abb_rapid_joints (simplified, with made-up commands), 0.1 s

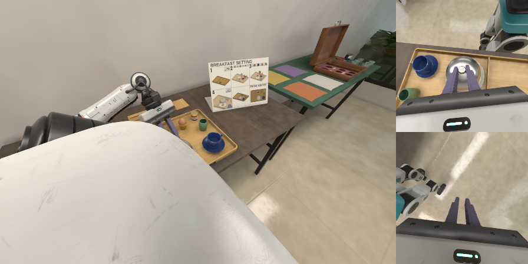R joints 79 96 -70 132 -83 97 10, 289 -391 1009, 0 0 -100, 44 -90 0, 18. L joints -43 49 56 118 -78 101 -76, 245 398 944, 13 -56 -82, -98 -22 0, 23. Torso joints 398. Base. Head 54 46. Camera 117 66 1368, 41 57 -72, 81 -58 0
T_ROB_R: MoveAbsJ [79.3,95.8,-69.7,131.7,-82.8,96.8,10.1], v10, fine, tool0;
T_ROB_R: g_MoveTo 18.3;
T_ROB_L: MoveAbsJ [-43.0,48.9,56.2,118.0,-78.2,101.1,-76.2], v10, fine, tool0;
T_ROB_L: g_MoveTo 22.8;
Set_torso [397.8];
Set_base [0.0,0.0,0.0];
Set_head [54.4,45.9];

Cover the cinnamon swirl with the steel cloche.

T_ROB_L: MoveAbsJ [-43.0,48.8,55.9,117.9,-78.4,100.9,-76.4], v20, fine, tool0;
T_ROB_L: g_MoveTo 0.0;
Set_base [0.1,0.0,0.0];
